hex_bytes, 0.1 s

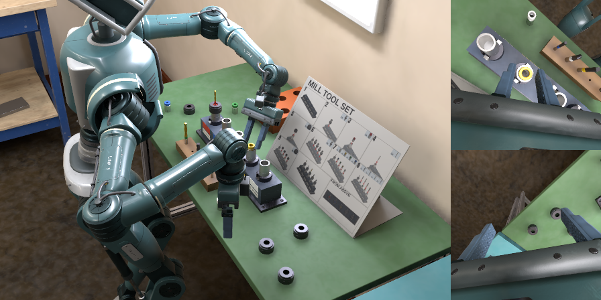R 10 985 1016, 0 100 -1, 8 1 100, 110. L 78 1051 1391, -31 86 -41, -81 -2 58, 34. Base. Camera 2014, 0 61 79, 100 0 0

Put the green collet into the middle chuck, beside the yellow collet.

8008008008008008000008148027E1800800800B1A800800800
